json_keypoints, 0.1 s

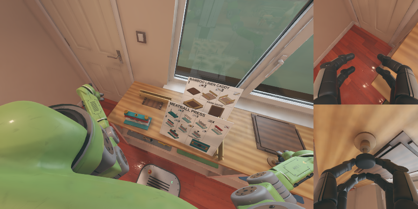R 503 -710 870, 31 -45 -84, 82 58 0, 40, tips 18 -28 146, 18 27 146, -18 6 139, -18 -6 139. L 420 678 967, 33 47 -82, 62 -76 -19, 53, tips 18 34 147, 18 -34 147, -18 -35 146, -18 34 146. Base. Camera 101 26 1623, 55 22 -81, 37 -93 0
{"right": {"points": [466.1, -656.4, 970.9, 478.6, -727.1, 870.2, 527.6, -692.7, 869.9], "thumb": [18.2, -28.4, 145.8], "index": [18.4, 27.5, 145.9], "middle": [-18.4, 5.9, 138.5], "ring": [-18.4, -5.7, 138.8]}, "left": {"points": [380.6, 621.8, 1064.8, 443.0, 650.7, 959.9, 397.7, 706.1, 973.6], "thumb": [18.4, 34.5, 146.7], "index": [18.4, -34.3, 146.6], "middle": [-18.4, -34.5, 146.4], "ring": [-18.4, 34.1, 146.2]}, "base": [0.0, 0.0, 0.000]}

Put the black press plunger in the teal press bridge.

{"right": {"points": [467.5, -654.7, 998.6, 485.7, -720.9, 897.6, 522.7, -694.6, 897.2], "thumb": [18.2, -8.9, 140.8], "index": [18.4, 1.5, 137.4], "middle": [-18.4, 2.8, 139.2], "ring": [-18.4, -2.6, 139.4]}, "left": {"points": [380.3, 622.1, 1064.8, 442.8, 650.8, 959.9, 397.3, 706.4, 973.5], "thumb": [18.2, 35.2, 146.8], "index": [18.4, -34.5, 146.6], "middle": [-18.4, -34.6, 146.3], "ring": [-18.4, 33.8, 146.1]}, "base": [-0.1, 0.0, 0.000]}
